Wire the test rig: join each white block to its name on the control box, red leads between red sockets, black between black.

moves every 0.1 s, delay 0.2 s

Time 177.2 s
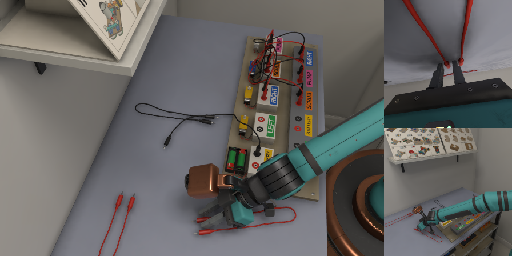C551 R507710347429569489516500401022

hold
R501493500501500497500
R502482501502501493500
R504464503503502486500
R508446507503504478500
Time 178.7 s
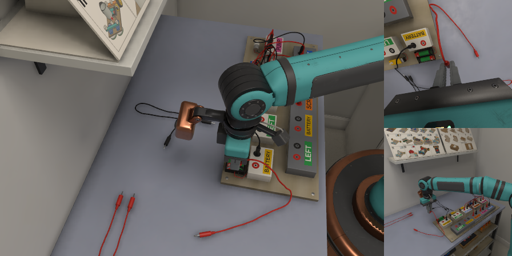C551 R530674369513599495473499404010

R527533527485513463500
R517541516486507469500
R509539508490504479500
R504532503
R502522501498501495500
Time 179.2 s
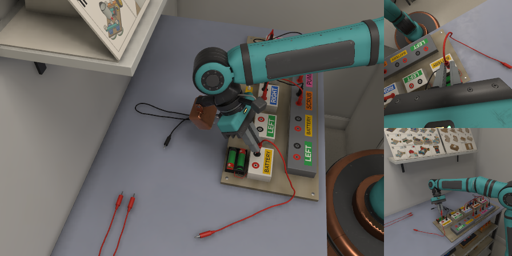C551 R542682381553579471452500412010

R501513501
R501507500
hold
hold
hold
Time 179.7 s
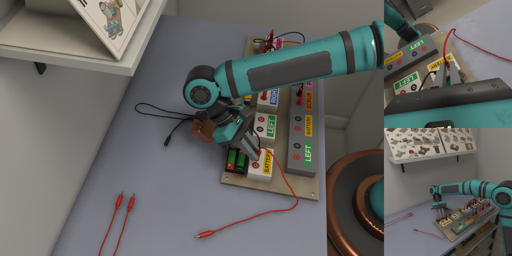C551 R543692381561572466451500413010

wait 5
R501500499
R502502499
R502505499
R502506500
R501506500500500501500
R501505500
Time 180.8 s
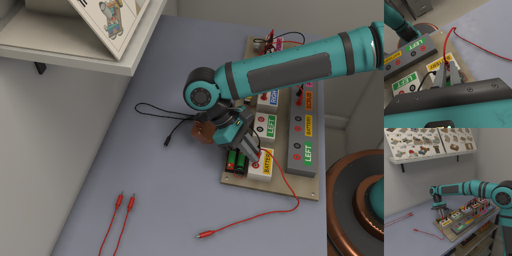C551 R543693381561572466451500413010

R501506500
R501506500
R501507500
R501507500
R502508499500500501500
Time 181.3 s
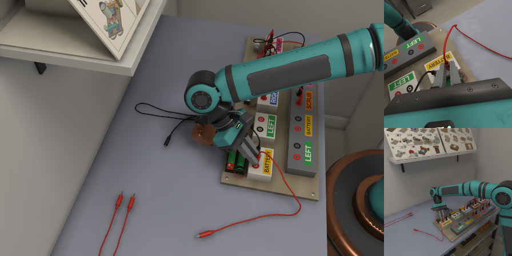C551 R543696381560572466451500413010

R502508499
R502510499501500502500
R502512499
R502512499
hold
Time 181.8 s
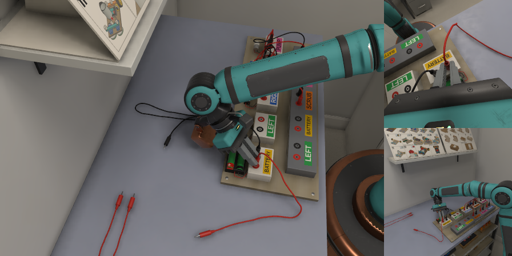C551 R543698381560572466451500413010

hold
hold
R502504499501500501500
R501500500500500500512
R501499500
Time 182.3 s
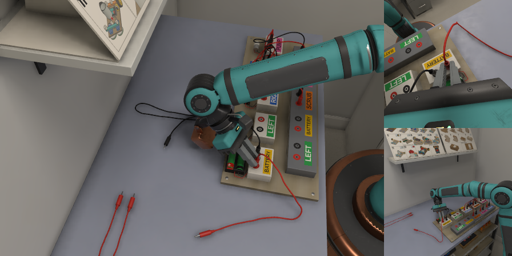C551 R543698381560572466451500413010

hold
hold
R500496500
R494490504
R487480508501501500497
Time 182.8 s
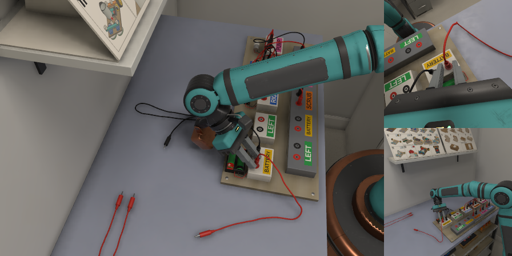C551 R543698381561572465451500413022

R483465511502504502500
R482453513503509504500
R484452515506520508500
R485459519509530511500
R485473523512539512500
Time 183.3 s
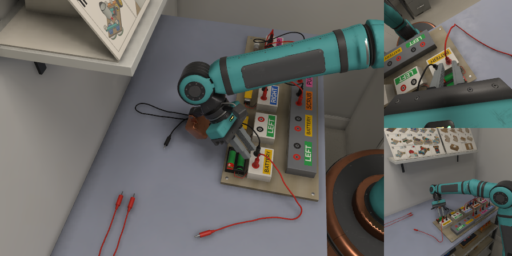C551 R538690384558573465447500415019

R485484526514543512500
R484494528516545511500
R484498528517546509500
R484501528518546506500
R484503529519546504500
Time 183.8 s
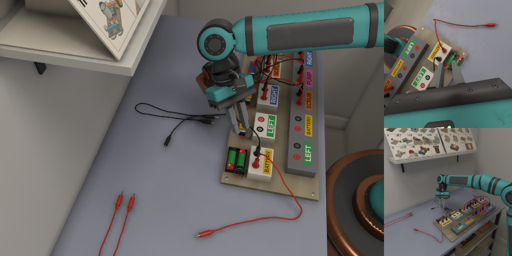C551 R531678395521588458409501458019

R484504529520546501500
R484506530520546499500
R484506529519545497500
R485506530518545494500
R486507529517545492500
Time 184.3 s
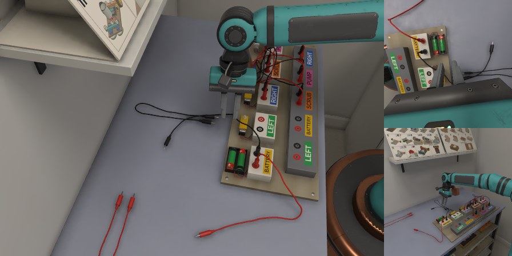C551 R524680407496598478403502523019

R487507529516546490500
R487509529515546487500
R487510529513546485500
R488513529511545484500
R489517528509544483500
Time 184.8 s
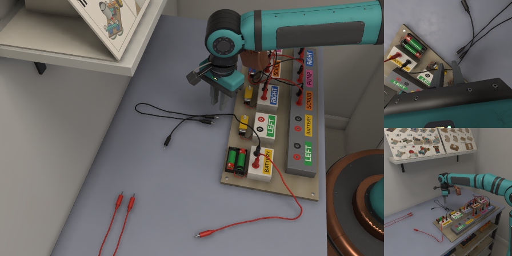C551 R518683419504600502437501578019

R494527525506540485500
R497537522504533487500
R503540515502522491500
R505535508501512495500
R506524503
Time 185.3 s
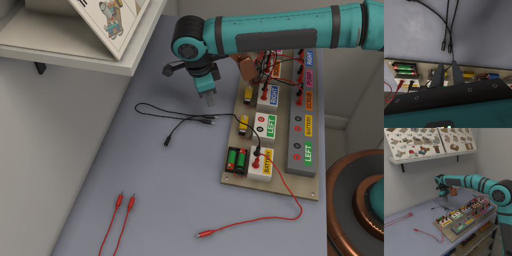C551 R514694430528596503490500599019

R504513501
hold
hold
R501499499
hold
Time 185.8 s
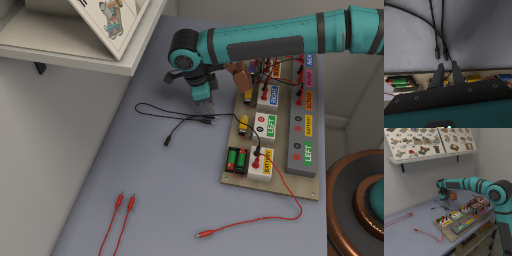C551 R516702432531595501497500600019

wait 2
R507504498499500504496
R513509496499500507493
R518514495499500510500
R517517495499501510500
R512517496
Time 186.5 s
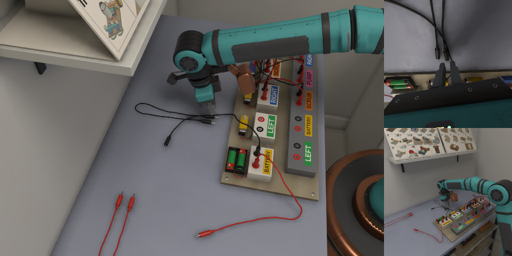C551 R518704431527596501497500600012

R507515498500500504500
R503509499
R502504499
hold
hold
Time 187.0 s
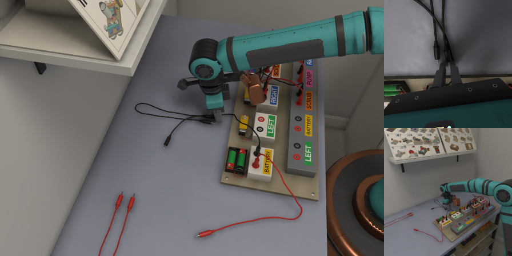C551 R522711430519598500497500600012

hold
hold
hold
R501499500500500500488
hold
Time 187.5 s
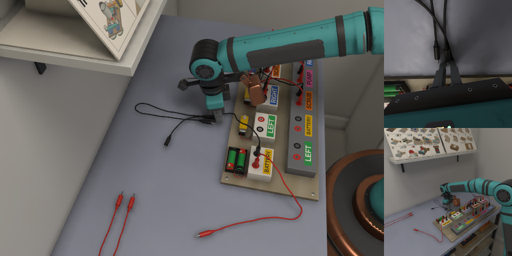C551 R522711430519598500497500600012

hold
hold
R500496501500499500500
R499489505500495500500
R497485512500487499500
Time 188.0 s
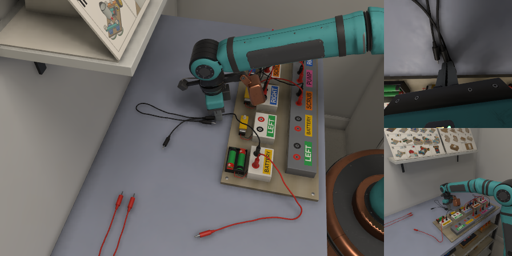C551 R522711430519598500497500600002

R495486523501476498500
R493492533501467497500
R491497540502462497500
R490498543502460497500
R490498543503460498500
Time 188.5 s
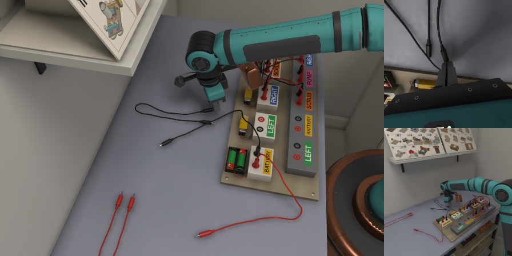C551 R519707439521598507464501593002

R491502537503463498500
R494508527502471499500
R497512515502481500526
R499510506501490500500
hold
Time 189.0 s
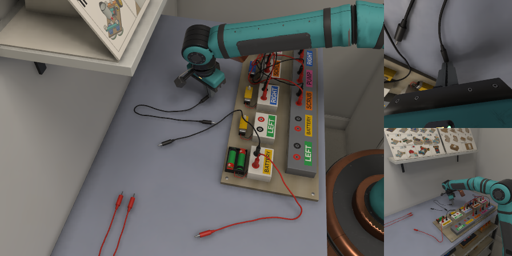C551 R516709454517597518425501566003

R501501500
R500499499503500498500
R498498496510500493500
R495498492519500485500
R492499488528500478500
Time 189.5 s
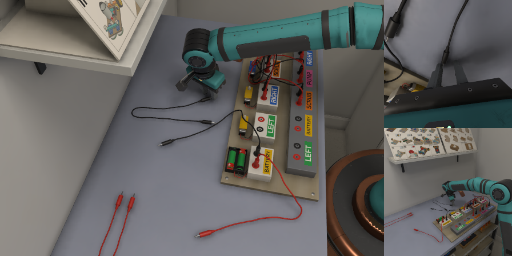C551 R516711454519596522423500564028

R490498487532500474500
R491497488530500476500
R493497490524500481500
R497498493514500489500
R499498496
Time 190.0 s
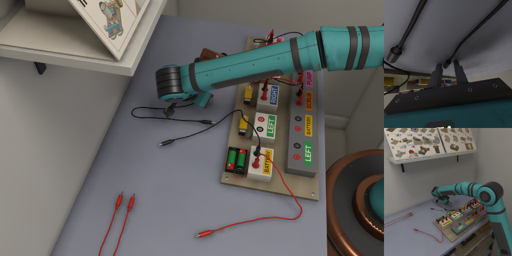C551 R512710450546570555423500564028

hold
R501499500500500500500
R501499500
R501499500500500500472
hold
hold
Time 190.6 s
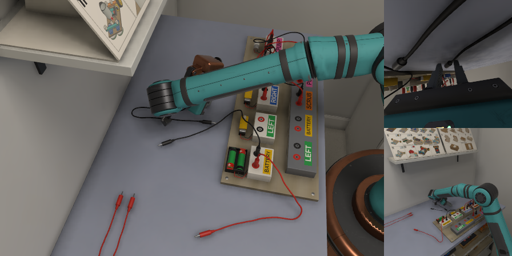C551 R512710449549564559423500564028

hold
R501498500
R501487500499499501500
R501473499497498502500
R502452494494494505500
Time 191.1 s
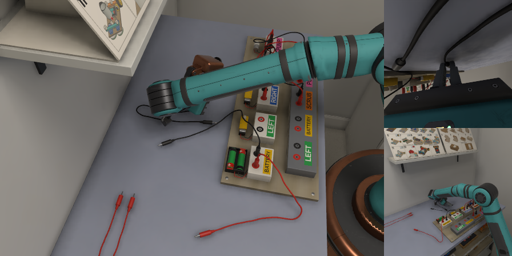C551 R512710449549564559423500564011

R503436488489489508500
R505433477483481511500
R508438466476474514500
R510457455471468514500
R512473448467465512500
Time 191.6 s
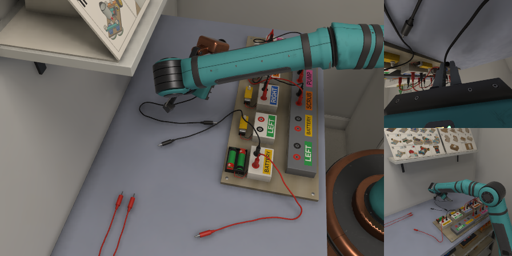C551 R512692446538574556416501555011

R514487447465464509500
R518493449464463506500
R523494455463463502500
R529492461463463498500
R535488470463464493500
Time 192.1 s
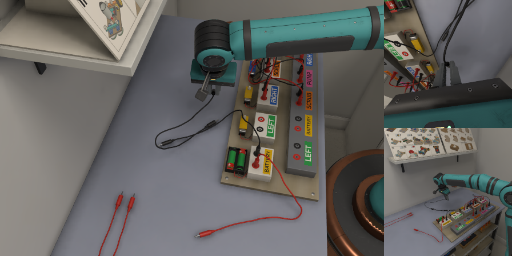C551 R517681426504596526400501509011

R542485477464464490500
R548484485465464485500
R552485491466464482500
R552496495469465479500
R549512497473467478500
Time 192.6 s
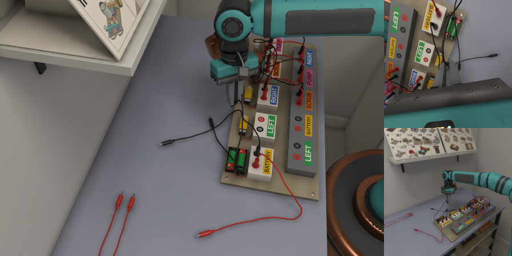C551 R533675413514596474412501453011

R537530498481475482500
R523543499489484488500
R511544500495493493500
R505535500
R502522500
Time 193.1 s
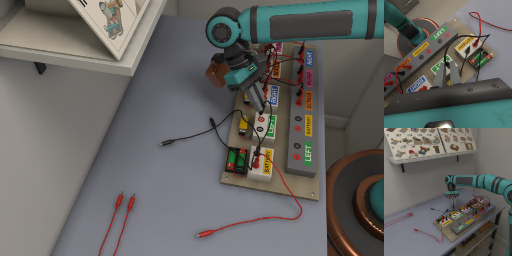C551 R549684412548578459435500424011

R501512500
hold
hold
hold
hold
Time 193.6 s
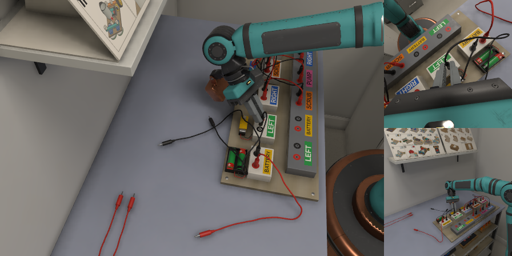C551 R549692412550576459436500423011

hold
R501499499
hold
hold
hold
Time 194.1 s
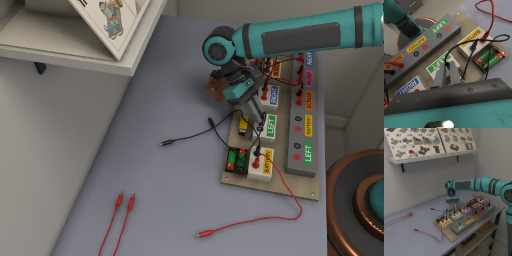C551 R549692412550576459436500423011

hold
hold
hold
hold
R501500499
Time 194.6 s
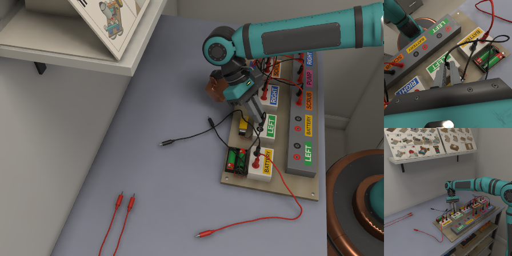C551 R549692412550576459436500423011

R502500499500500501500
R502502499
R502503499
R502505499
R501506499
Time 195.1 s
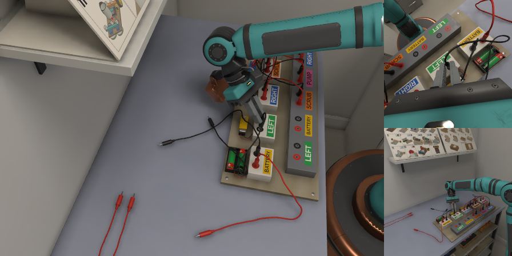C551 R549693412549577459436500423011

R501507499
R501507499
R501508499501500501500
R502508499
R502509499
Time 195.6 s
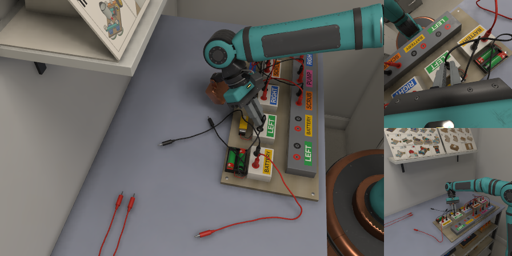C551 R549695412549577459436500423011

R502510499
R502511499
hold
hold
hold
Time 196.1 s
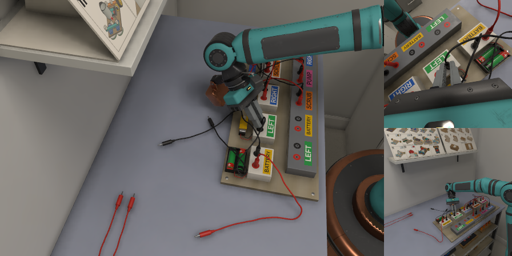C551 R550697412549577459436500423011

R502507499
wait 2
R502504499
R501500500500500501511
R501499500
R501497500
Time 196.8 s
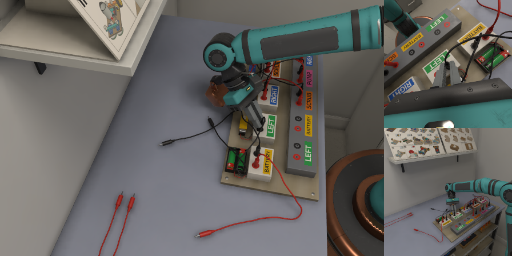C551 R549697412550576459436500423011

R498489503
R491481508501500500500
R486465511502500501500
R485450511504501503500
R484442507509504510500
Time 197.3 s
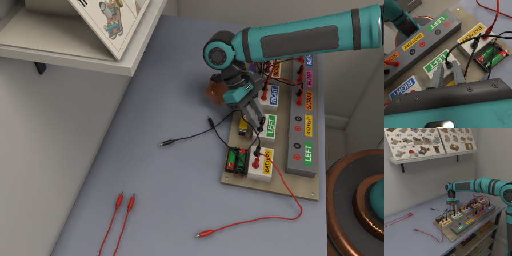C551 R548694413549577459436500423022

R482442504516509518500
R477454501524513526500
R472469500530516530500
R469483500535518531500
R467492500537518530500
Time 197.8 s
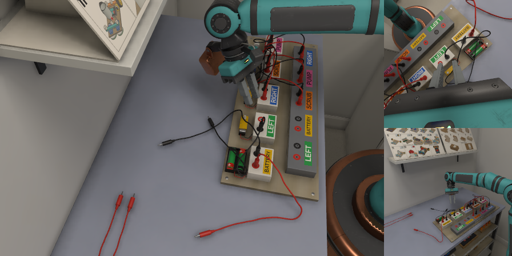C551 R541675416533589469430501428022

R467499501539518529500
R467505502540518527500
R467518503540518525500
R468534504539517521500
R474552505531512516500
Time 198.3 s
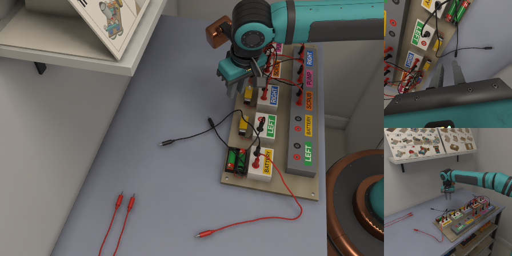C551 R526672417489597523412502452022

R482566506520507510500
R491565507
R497555506503501502500
R499536505
R500520503
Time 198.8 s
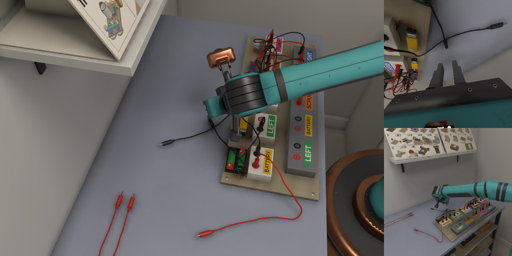C551 R517694420479580556406500465022

R500508502
hold
hold
hold
R499504505503501501497
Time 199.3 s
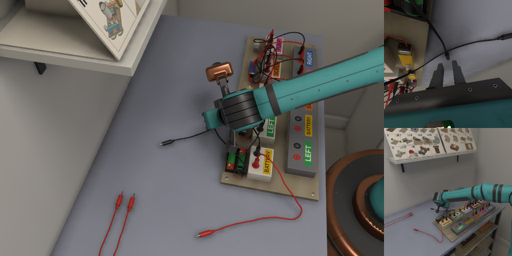C551 R517701421479580556406500465022

R497510511505503502500
R496516513506503502500
R496517513505503502500
R498516509
R499514505
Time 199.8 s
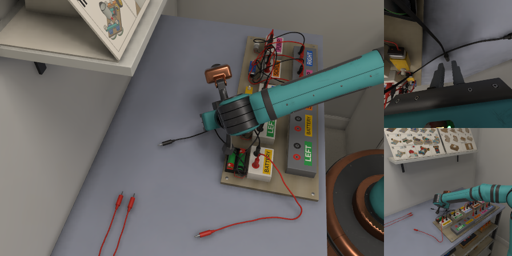C551 R516706425479576561405500468019

R500509502501501500500
hold
R501501500
hold
hold
